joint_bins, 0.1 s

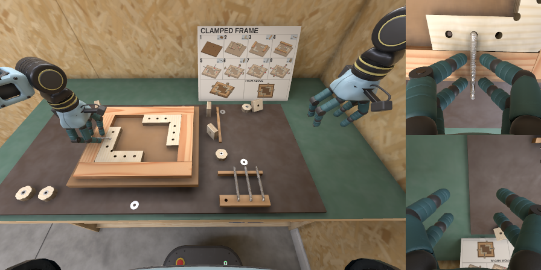R joints 119 70 -107 104 102 -97 -57, 447 -342 197, 0 0 -100, 0 100 0, 57, tips 19 -36 131, 19 36 131, -19 36 131, -19 -36 131. L joints 117 69 -123 102 98 -80 31, 462 354 96, 0 0 -100, -100 -2 0, 14, tips 19 15 131, 19 -16 131, -19 -15 131, -19 15 131. Torso joints 686. Base. Head 0 52. Camera 128 0 529, 61 0 -79, 0 -100 0

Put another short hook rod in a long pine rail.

128 128 128 128 128 128 128 130 128 128 128 128 128 128 128 128 128 128 128 128 128 128 128 128 128 128 128 40 128 128 128 128 128 128 128 128 128 128 128 128 128 128 128 128 128 128
